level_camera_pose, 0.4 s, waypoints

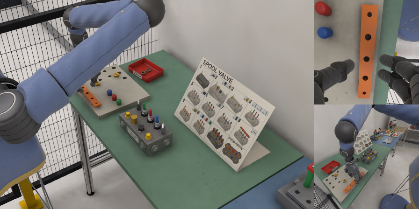R -338 1111 1515, 0 100 0, -83 0 -56, 43, tips 0 -33 177, 15 32 178, -15 32 178. Base. Camera 1174, 0 63 78, 100 0 0
R416778629500600500417500444043t500500500i500500500m500500500 B500500500

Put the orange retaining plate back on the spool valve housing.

R416788629500600501417500444043
